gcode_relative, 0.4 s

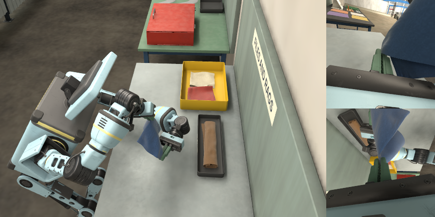R 535 -144 358, 31 46 -83, -95 15 -27, 3. L 581 -185 155, -40 -91 -11, -92 40 1, 2. Base. Camera 706 -1137 1276, -9 75 -65, 100 9 -3

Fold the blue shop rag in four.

T1 G91 G1 X0.4 Y-5.1 Z-1.1 A0.0 B0.0 C0.0 S0.0
T2 G91 G1 X0.0 Y7.9 Z6.5 A2.0 B-0.7 C-0.1 S0.0
